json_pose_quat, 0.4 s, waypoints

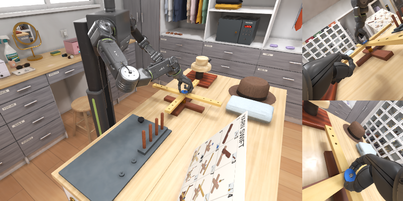R 517 -135 100, -1 -2 -100, 98 20 -1, 34, tips 13 16 104, 20 62 105, 5 62 105, -8 35 51, -18 34 46. L 417 74 76, 30 -34 -89, -77 47 -44, 0, tips 28 -66 79, 24 -92 102, 4 -33 54, -8 -32 49, -18 -32 46. Base. Camera 499 -1090 629, -16 83 -54, 98 18 -1
{"right": {"position": [0.517, -0.135, 0.100], "rotation": [0.003, 0.634, 0.773, -0.012], "gripper": 0.034, "thumb": [0.013, 0.016, 0.104], "index": [0.020, 0.062, 0.105], "middle": [0.005, 0.062, 0.105], "ring": [-0.008, 0.035, 0.051], "little": [-0.018, 0.034, 0.046]}, "left": {"position": [0.417, 0.074, 0.076], "rotation": [0.053, -0.462, 0.855, -0.229], "gripper": 0.000, "thumb": [0.028, -0.066, 0.079], "index": [0.024, -0.092, 0.102], "middle": [0.004, -0.033, 0.054], "ring": [-0.008, -0.032, 0.049], "little": [-0.018, -0.032, 0.046]}, "base": [0.000, 0.000, 0.000]}

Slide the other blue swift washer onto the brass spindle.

{"right": {"position": [0.517, -0.136, 0.100], "rotation": [0.001, 0.634, 0.773, -0.009], "gripper": 0.031, "thumb": [0.013, 0.016, 0.105], "index": [0.019, 0.062, 0.105], "ring": [-0.008, 0.035, 0.052], "little": [-0.017, 0.034, 0.046]}, "left": {"position": [0.417, 0.073, 0.076], "rotation": [0.054, -0.467, 0.853, -0.228], "ring": [-0.008, -0.032, 0.050]}}
